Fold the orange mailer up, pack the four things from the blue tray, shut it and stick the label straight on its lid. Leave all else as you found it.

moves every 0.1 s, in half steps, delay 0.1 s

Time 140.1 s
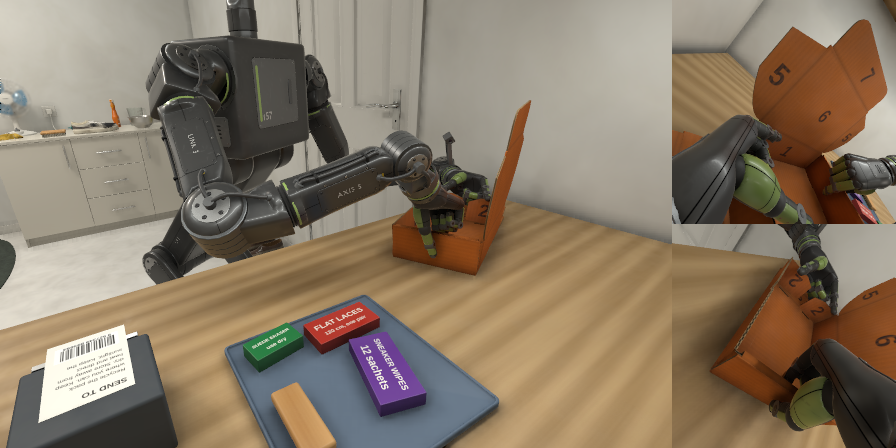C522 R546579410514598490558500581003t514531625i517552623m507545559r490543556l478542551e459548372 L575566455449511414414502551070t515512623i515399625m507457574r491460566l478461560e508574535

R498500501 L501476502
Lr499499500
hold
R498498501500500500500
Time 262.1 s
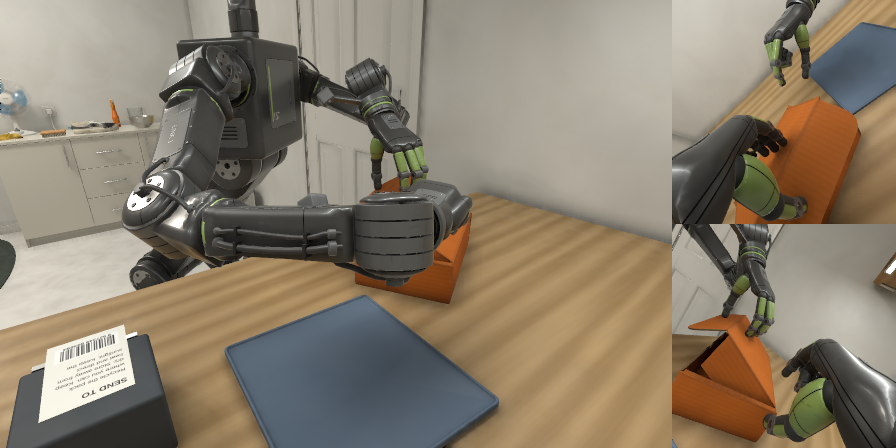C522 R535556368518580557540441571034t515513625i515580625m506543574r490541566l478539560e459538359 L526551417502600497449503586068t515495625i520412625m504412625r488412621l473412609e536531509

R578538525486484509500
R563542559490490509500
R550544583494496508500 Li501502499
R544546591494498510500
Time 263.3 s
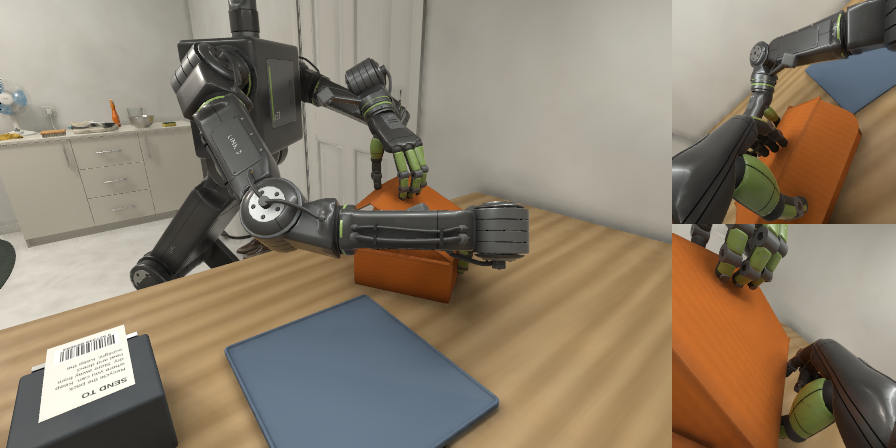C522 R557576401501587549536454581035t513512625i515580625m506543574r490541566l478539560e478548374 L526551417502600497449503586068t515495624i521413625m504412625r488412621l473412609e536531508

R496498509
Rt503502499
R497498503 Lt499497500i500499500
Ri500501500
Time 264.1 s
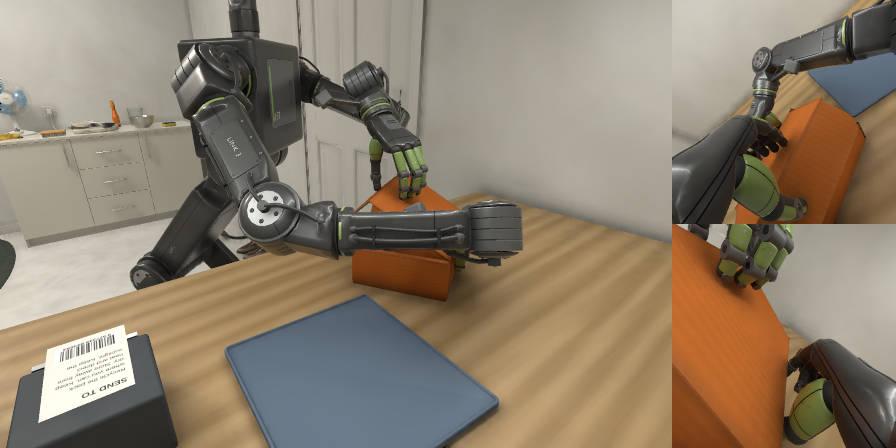C522 R557577403501587549536454581034t514513624i515581625m506543574r490541566l478539560e478548374 L526552418506599491448511585068t515495624i521412625m504412625r488412621l473412609e537531513

Rt505503501 L520524497486500491500
L521528495490500494500
L517526494t499495500
L512514497t498493500
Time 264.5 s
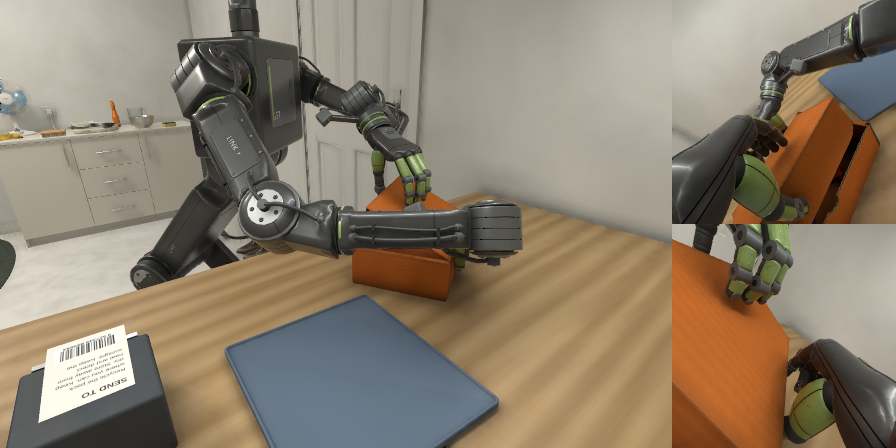C522 R557576403501587549536454581034t514513624i515581625m506543574r490541566l478539560e478548374 L529557416512598481449522583070t516497624i521412625m504412625r488412621l473412609e536535517

Rt506503500 L508504500
Lt497491500
hold
Ri501499500 Lt496490500
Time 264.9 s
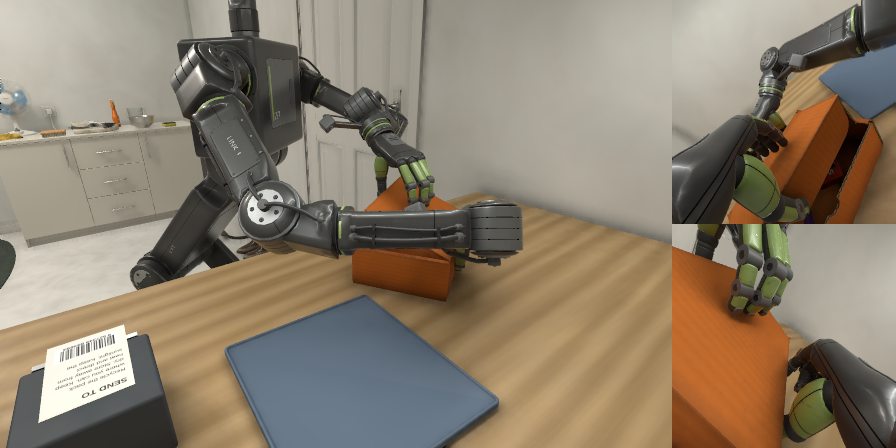C522 R557576403501587549536454581034t514513625i515581625m506543574r490541566l478539560e478548374 L530558416512598481448522583070t517497624i521412625m504412625r488412621l473412609e536535517

Rt506502500
Lt496490501
hold
Rt506502500 Lt496492501
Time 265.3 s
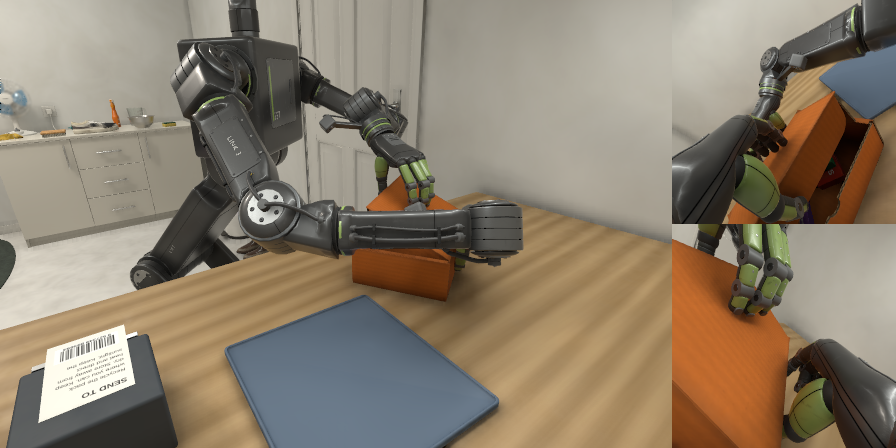C522 R557576403501587549536454581034t514513624i515580625m506543574r490541566l478539560e478548374 L530558416512597481448522583067t515494624i521412625m504412625r488412621l473412609e536535517

hold
hold
hold
Rt507503500 L497510505490500494500
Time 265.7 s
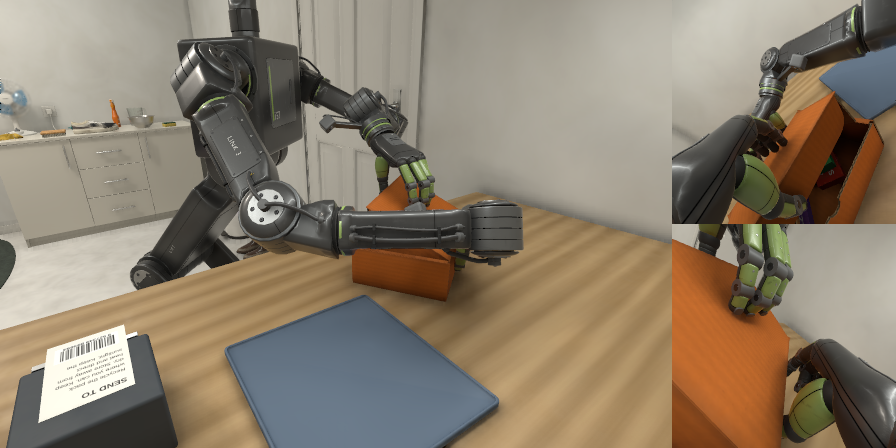C522 R557576403501587549536454581034t515513624i515580625m506543574r490541566l478539560e478548374 L530558416512597481448523583066t515493625i521412625m504412625r488412621l473412609e536535517

Ri500499501 L492520508485500489500t499497500i500502500m500501500r500506500l500504500
L488524511490500492500t501495500i500505500m500502500l500504500
L488522509t501496500i500504500r500504500l499499499
Ri499500500 L492518508t500498500i500501500m500499500r500497500l499496499
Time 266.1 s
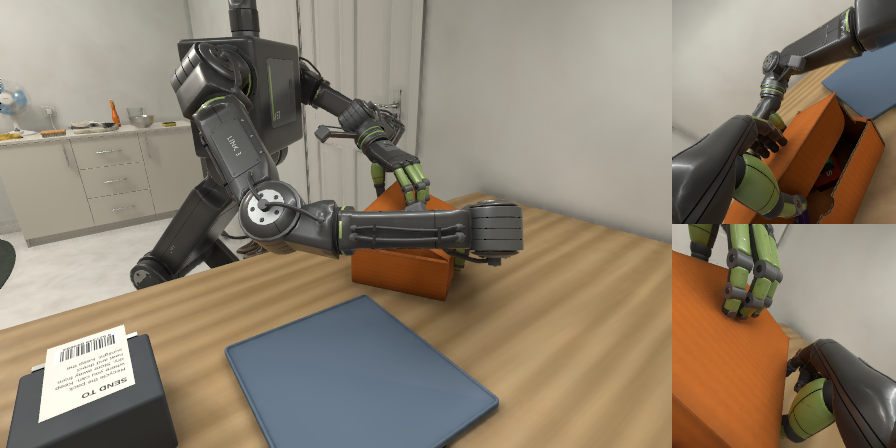C522 R557576403501587549536454581034t516513625i515580626m506543574r490541566l478539560e478548374 L529561417517595474450531580066t515493625i521412625m504413625r488417621l474418611e534541521

Ri500501499 L492512510t499500500i500499500m500498500r500494500l499493498
Rt504503499i500501499 L493510512t498502500i500497500m500496500r500492500l499493498
L493510514t497499500i500500501m500499500r500496500l500495499
Rt502502500 L493510514t497501500i500499500m500498500r500496500l499494498
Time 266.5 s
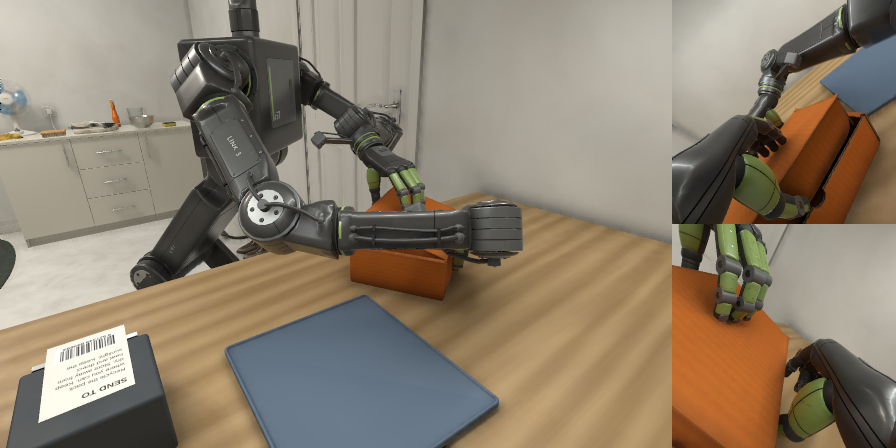C522 R556577403501587549536454581033t518514624i515580625m506543574r490541566l478539560e478548374 L527563418517595473450532580071t517495625i521407625m504409625r488410621l473413610e534542522

L491514514t497511500i500492500m500490500r500490500l500491497
Rt501501500 L493520512t497517498m501486500r500490500l500489496
Rt500501500 L494524510t498523496i500494501m501486500r500491500l499490495
Rt497499500 L496526507t499524493m500495500r500494500l499494497
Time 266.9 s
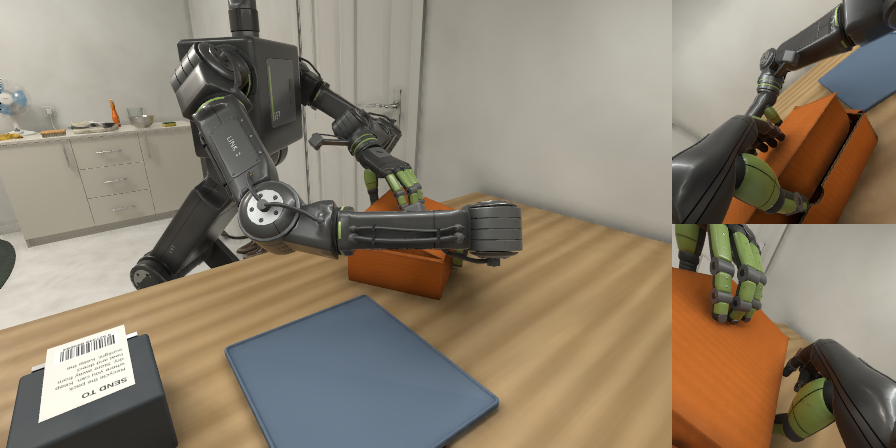C522 R556576403501587549536454581032t519516624i515580625m506543574r490541566l478539560e478548374 L526565420517595473450532580085t514498626i521398625m504397625r487400622l473402606e533544524

Rt497498500 L497524505t500520493i501497499m500501500
Rt497498500 L497526505t501517493
L495528505t503513495i501500500
L495524505t504510496i500503501
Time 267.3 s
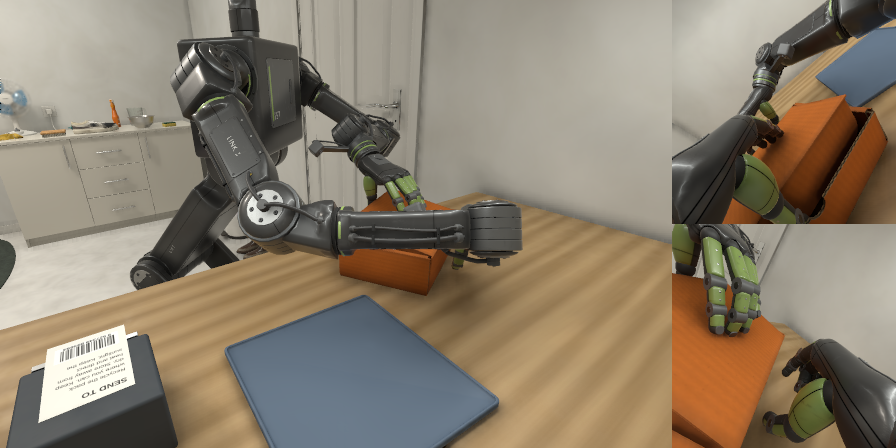C522 R556576403501587549536454581033t516514624i515580625m506543574r490541566l478539560e478548374 L526568420517595473450532580096t512512622i521394624m504395625r487396622l472398603e532545524

Lt506507498i500506502
Lt506505499i500507502m500503501
Lt507503500i500509503
Lt507501500i500510503m500503501
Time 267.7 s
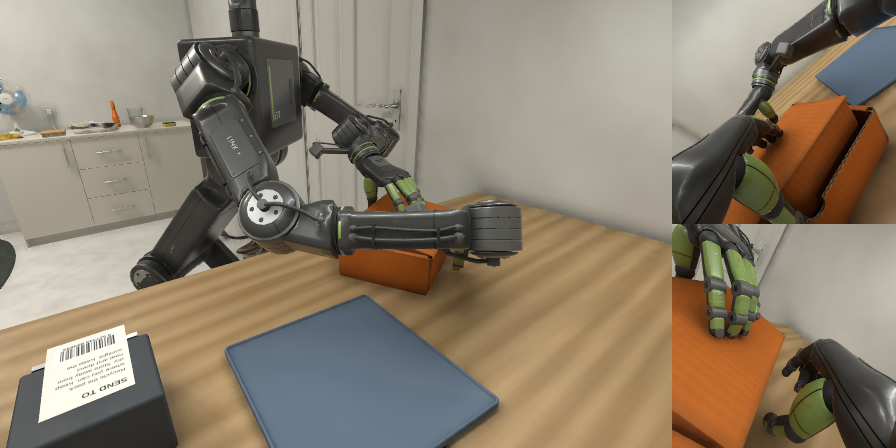C522 R556576403501587549536454581033t515514624i515580625m506543574r490541566l478539560e478548374 L526569420518595473450532581096t512512622i521395624m504394625r487396622l472398603e532545525

Lt508499501i500512503
L495518505t508498501i500512503m500504501
L495514505t509496502i500513503
L495512505t509495502i500514503
Lt509494502i500515503m500504501
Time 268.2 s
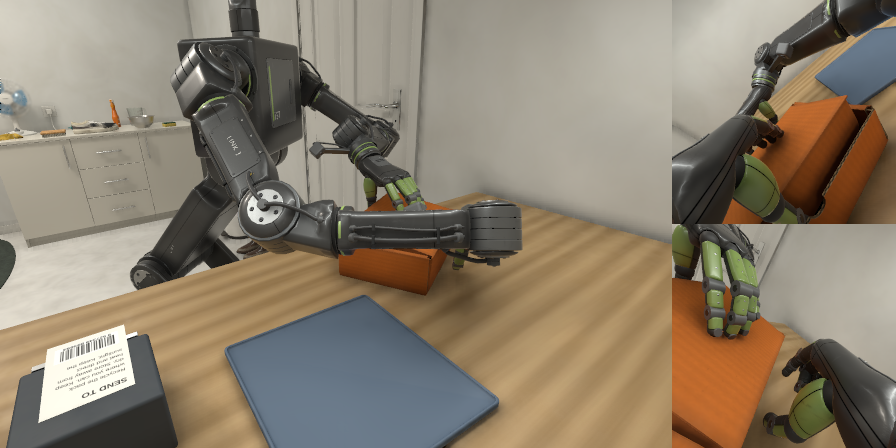C522 R556576403501587549536454581033t515514624i515580625m506543574r490541566l478539560e478548374 L526568420518595473451532581096t514512623i521396625m504395625r487396622l472398603e532545525

L495510503t508493502
Lt508493502m500504501
Lm500504501
Lt506495501i499514503
Lt505496500m500504500
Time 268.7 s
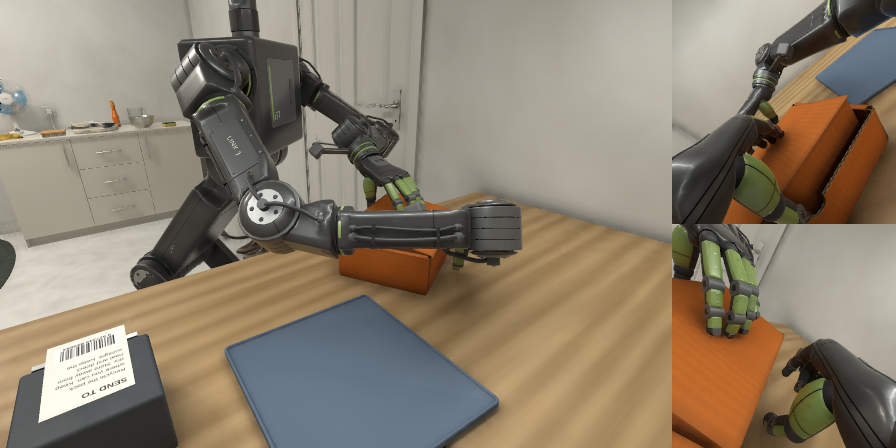C522 R556576403501587549536454581033t515514624i515580625m506543574r490541566l478539560e478548374 L526568421518594472451533580096t517510623i522397625m504396626r487396622l472398603e532545525

Lt505497500
Lt505498500
Lt505498500
Lt504498500
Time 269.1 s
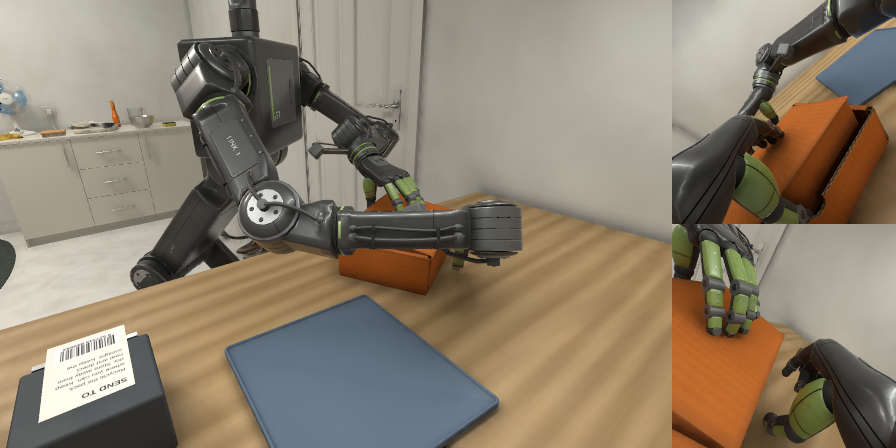C522 R556576403501587549536454581033t515514624i515580625m506543574r490541566l478539560e478548374 L526568420518594472451533580096t518508623i521398625m504397625r487396622l472398603e532545525

hold
Lt503499500i499513503
Lt501499500
Lm500502501
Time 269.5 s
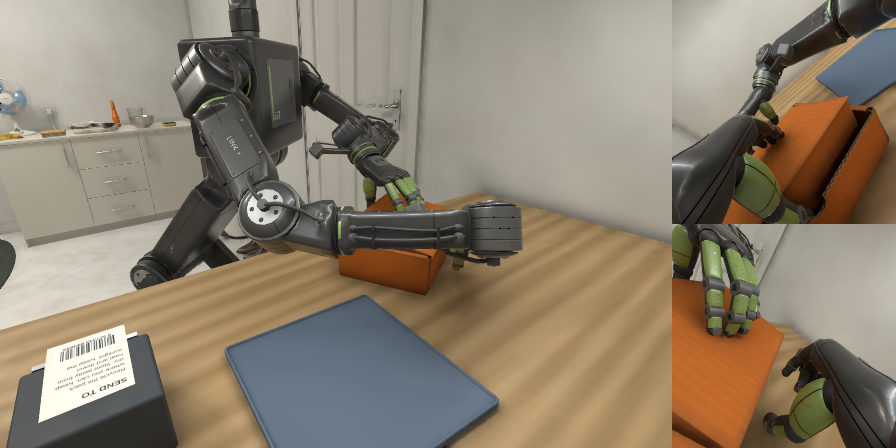C522 R556576403501587549536454581033t515514624i515580625m506543574r490541566l478539560e478548374 L526568420518594472451533580094t517507623i521398625m504398625r487396622l472398603e532545525

hold
hold
Lt502500500m500501500
hold
hold
Lm499500500
hold
hold
Lm500499500
Lm501499500
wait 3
Li500513503
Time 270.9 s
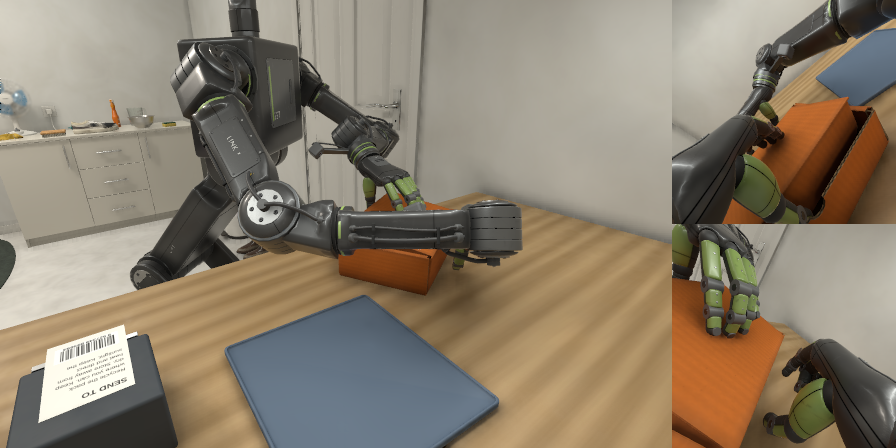C522 R556576403501587549536454581033t515514624i515580625m506543574r490541566l478539560e478548374 L526568420518594472450534580095t517507623i521398626m504396626r487396622l472398603e532546525

hold
hold
hold
Li500512502
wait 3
Li500513503
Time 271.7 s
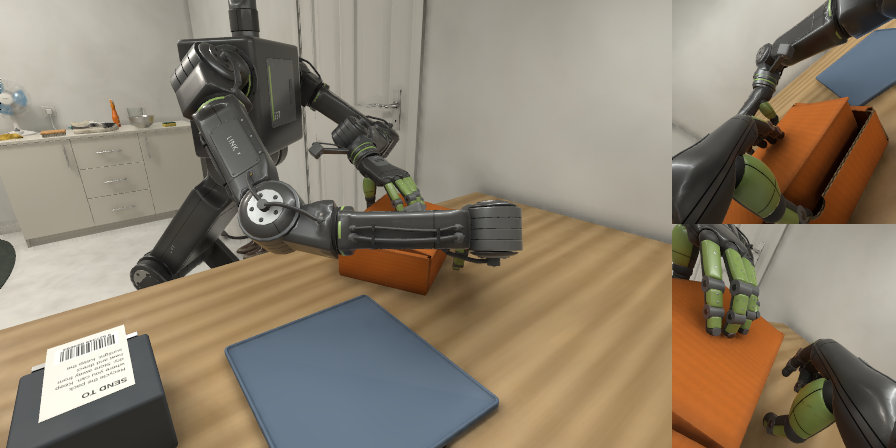C522 R556576403501587549536454581033t515514624i515580625m506543574r490541566l478539560e478548374 L526568420518594472450533580095t517507623i521398625m504396625r487396622l472398603e532546525

hold
hold
hold
L497512505505500503500
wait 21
Lt501500500
hold
hold
hold
hold
hold
Li499513503
hold
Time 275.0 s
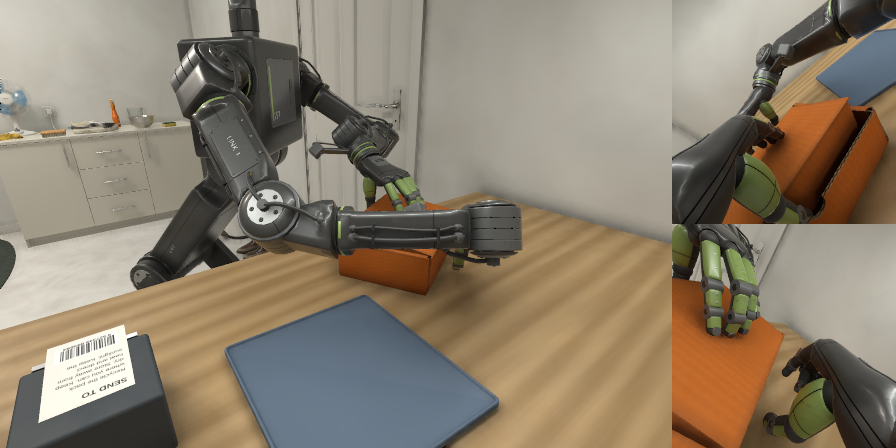C522 R556576403501587549536454581033t515514624i515580625m506543574r490541566l478539560e478548374 L526568420518594472450533580095t517507623i521398626m504396625r487396622l472398603e532546525

hold
Li500512502
hold
L497512505i500511502
hold
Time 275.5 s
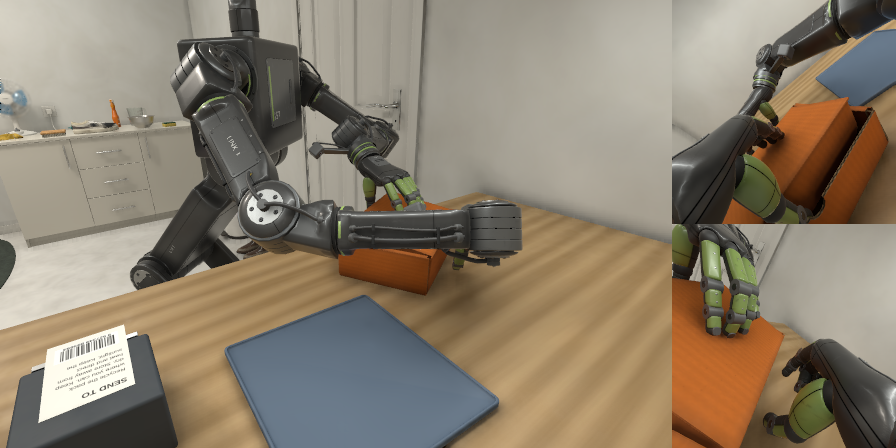C522 R556576403501587549536454581033t515514624i515580625m506543574r490541566l478539560e478548374 L526568420517594472450533580095t517507623i521398625m504396625r487396622l472398603e532546525

hold
Li500513503
hold
L499498502500500500500
L500494502507500503500
L502494501516498507500
L504492501521498512500
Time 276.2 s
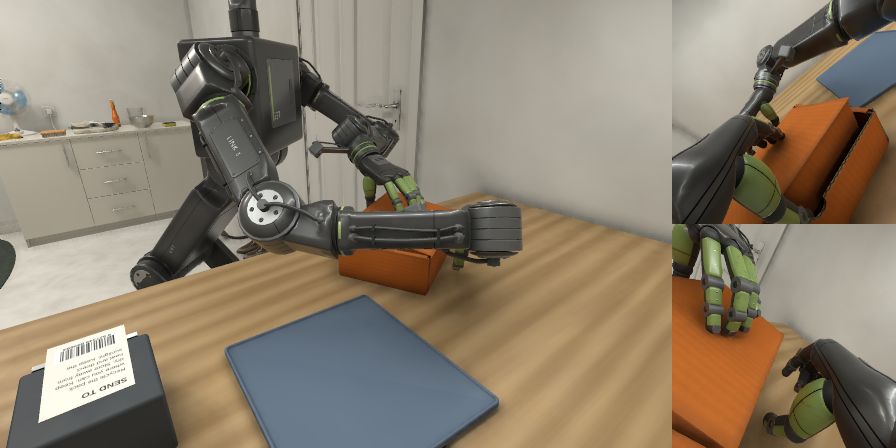C522 R556576403501587549536454581033t515514624i515580625m506543574r490541566l478539560e478548374 L526567420517595474450531581095t518509623i521400626m504396625r487396622l472398603e533544523

L506490499526500515500
L506490499529500518500i500511502
L502490501531500519500t498499500i500511502
L499490502534500521500
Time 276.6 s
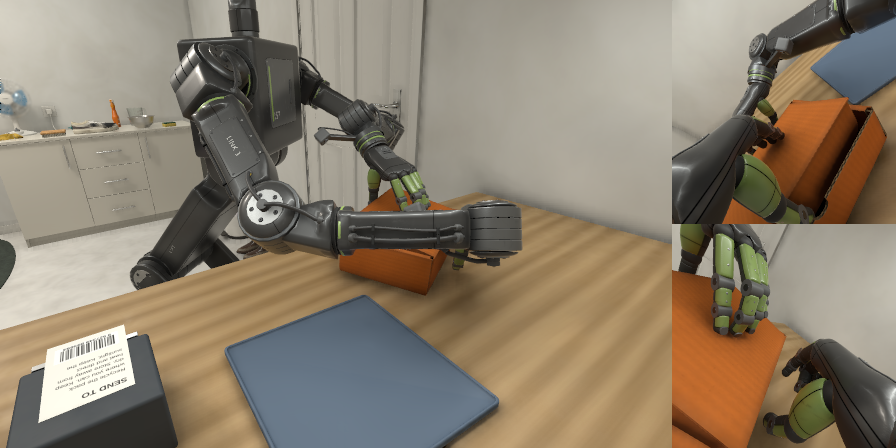C522 R556576403501587549536454581033t515514624i515580625m506543574r490541566l478539560e478548374 L528564420508599489447514584093t518506623i521398625m504396625r487396622l472398603e535537516

L494490501534502521500e512448454
L493498504531502518500i500513503e512448462
L491506506524502515500e506462472
L491514506517500512500t498502499i501514503e502478483
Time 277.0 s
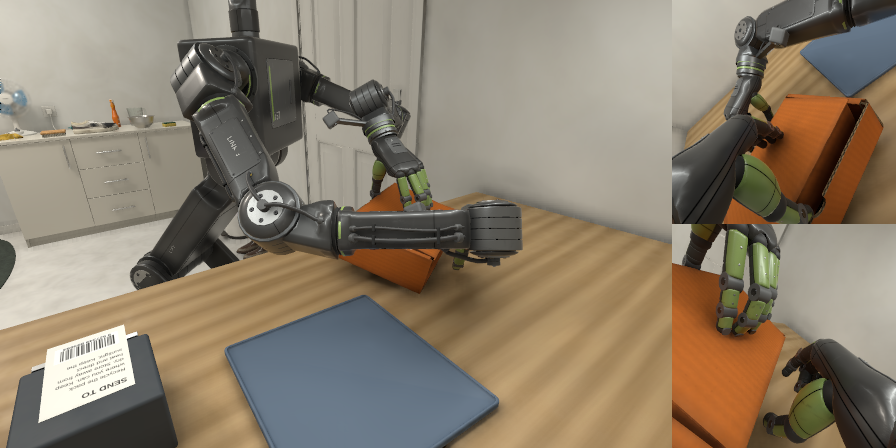C522 R556576403501587549536454581033t515514624i515580625m506543574r490541566l478539560e478548374 L527561419498600505447495585093t518504624i520397625m503394625r487396622l472398603e538528510

L490520509i502515503m501503500e501486487
L492520508t497503499m501504501e500492490
hold
Lm502505502
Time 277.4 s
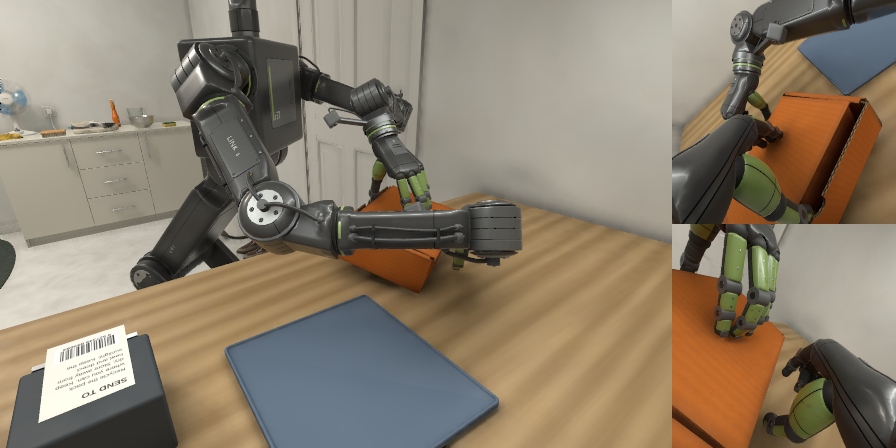C522 R556576403501587549536454581033t515514624i515580625m506543574r490541566l478539560e478548374 L527562419497600505446494584094t518505623i519397625m503394624r487396622l472398603e538526510

Li503514504
Lt497501500m502505502
Lt496501500i503514503
L492516508m502506502
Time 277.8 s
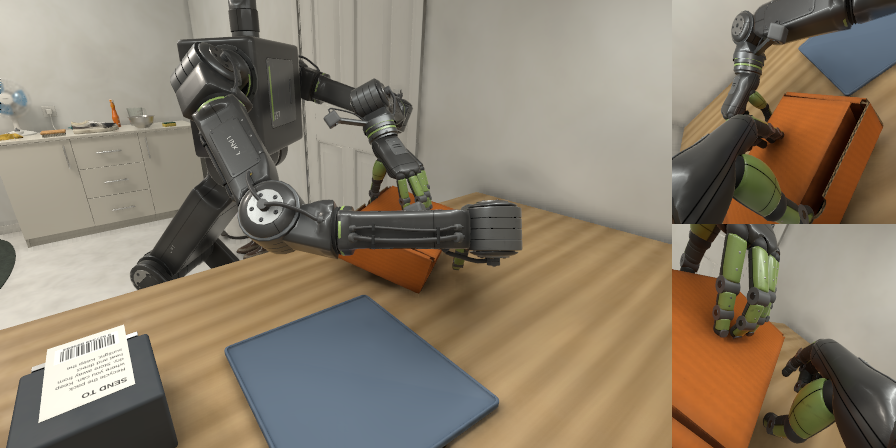C522 R556576403501587549536454581033t515514624i515580625m506543574r490541566l478539560e478548374 L527562419498600505446495584094t518505624i521398625m504395625r487396622l472398603e538526510

L492514508
Li502513503
Lt495501499m501507501
L492514508514504509500i502514503
hold
Lt494501500m501508502
hold
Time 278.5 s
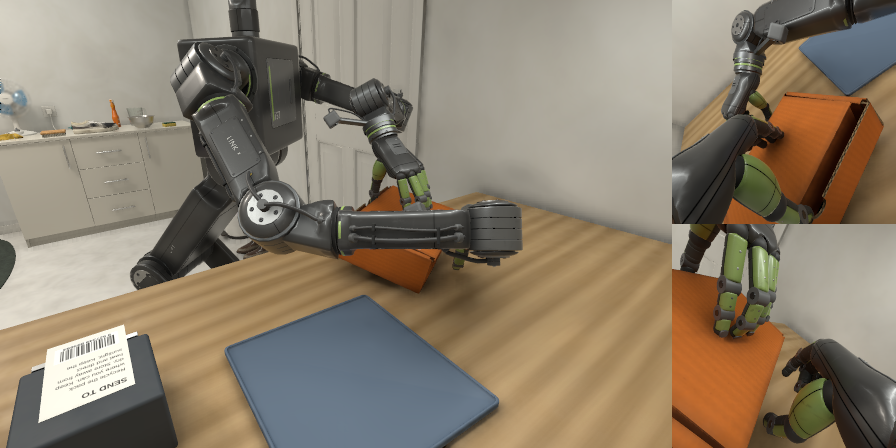C522 R556576403501587549536454581033t515514624i515580625m506543574r490541566l478539560e478548374 L527562419498600505446495584094t518505624i521398625m504395625r487396622l472398603e538526510

hold
Lt494500499i503513503m501508502
Lt494500499
Lt493500499m501509502
hold
hold
Lt493500499m501510501
hold
Lt492500499
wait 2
Lm501510501
hold
Lt492499499
hold
Lt491499500
hold
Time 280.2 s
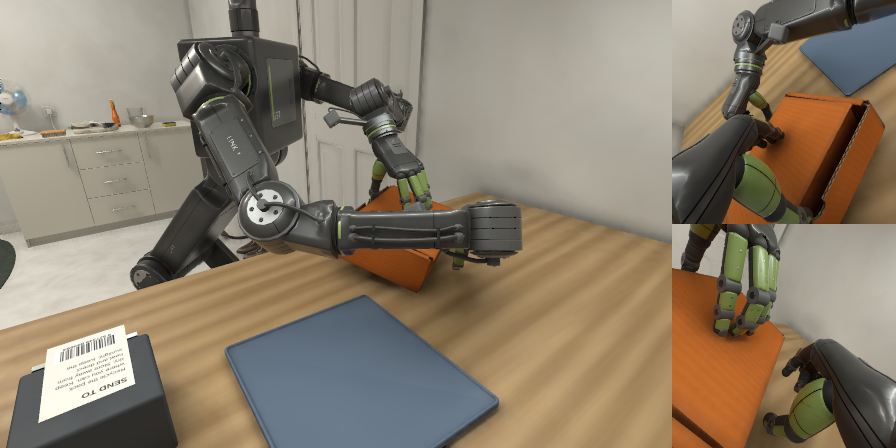C522 R556576403501587549536454581033t515514624i515580625m506543574r490541566l478539560e478548374 L527562419497600505446495584094t516506623i521399626m504396625r487396622l472398603e538526510

hold
hold
hold
Lm501510502
hold
hold
Lm501511501
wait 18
Lm501511502
hold
hold
hold
hold
hold
hold
hold
Lt493499500
hold
hold
hold
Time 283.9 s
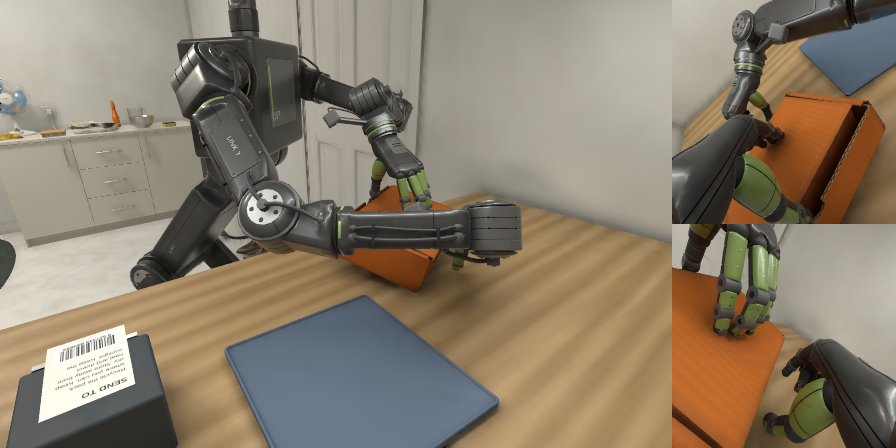C522 R556576403501587549536454581033t515514624i515580625m506543574r490541566l478539560e478548374 L527562419498600505445494584094t515506624i521399626m504396625r487396622l472398603e538526510

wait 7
Lm501510501
hold
hold
hold
hold
Lt493499499
hold
hold
Lt493498500
hold
Li503512502
Lt494498500m500510502
hold
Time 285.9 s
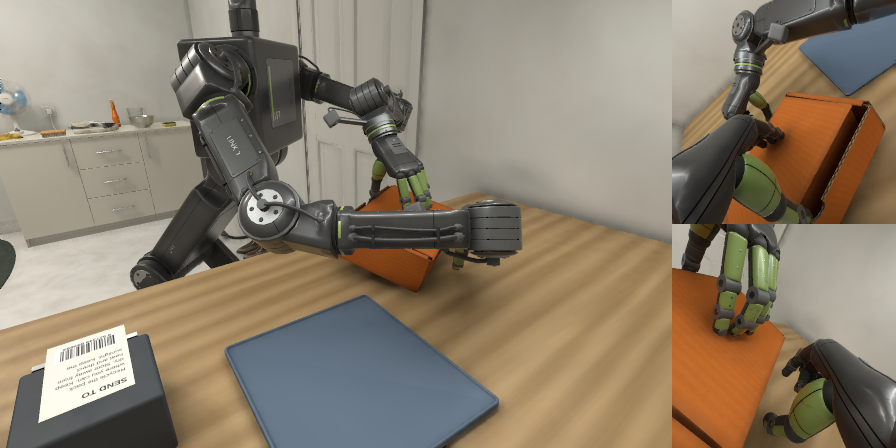C522 R556576403501587549536454581033t515514624i515580625m506543574r490541566l478539560e478548374 L527562419498600505446494584094t516507624i521399625m504397625r487396622l472398603e538526510

hold
Lt494499500
Lm500509502
Lt495499500
hold
hold
Lt496499499
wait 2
Lt496498500
R498494499t500506500i500494500 Lt497498500
